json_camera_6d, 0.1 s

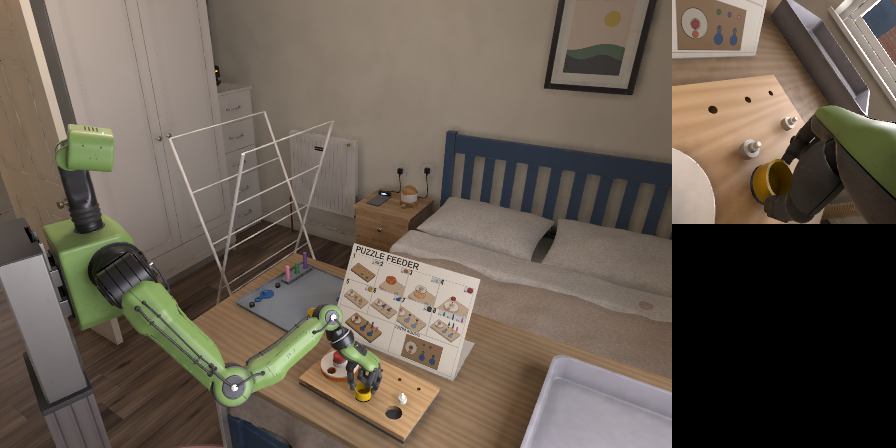R 74 437 1243, -4 97 25, 97 10 -24, 25, tips 15 19 124, 15 72 126, 7 45 63, -10 42 56. Base. Camera 995, -2 -90 -44
{"arm": {"position": [0.074, 0.437, 1.243], "rotation": [0.259, -0.228, 0.939, 0.965, 0.102, -0.242], "gripper": 0.025, "thumb": [0.015, 0.019, 0.124], "index": [0.015, 0.072, 0.126], "middle": [0.007, 0.045, 0.063], "ring": [-0.010, 0.042, 0.056]}, "base": [0.000, 0.000, 0.000]}

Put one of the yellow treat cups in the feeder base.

{"arm": {"position": [0.074, 0.441, 1.246], "rotation": [0.251, -0.228, 0.941, 0.967, 0.098, -0.235], "gripper": 0.009, "thumb": [0.016, 0.031, 0.122], "index": [0.016, 0.060, 0.123], "middle": [0.007, 0.045, 0.063], "ring": [-0.010, 0.042, 0.056]}, "base": [0.000, 0.000, 0.000]}
